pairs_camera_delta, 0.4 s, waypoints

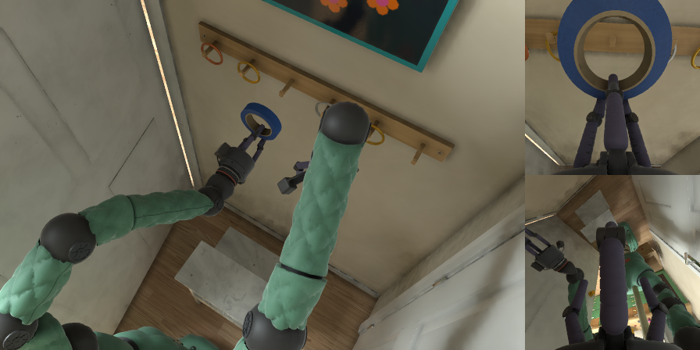R 125 38 889, -2 47 88, 84 48 -24, 102. L -5 -116 1172, 53 -74 41, 74 18 -65, 23. Camera 2233, 2 -47 -88

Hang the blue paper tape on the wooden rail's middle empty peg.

R: position x=+0 y=+0 z=+0 | L: position x=+51 y=-70 z=+42 rotation rx=+0.1 ry=+0.0 rz=+0.0 grip=-23
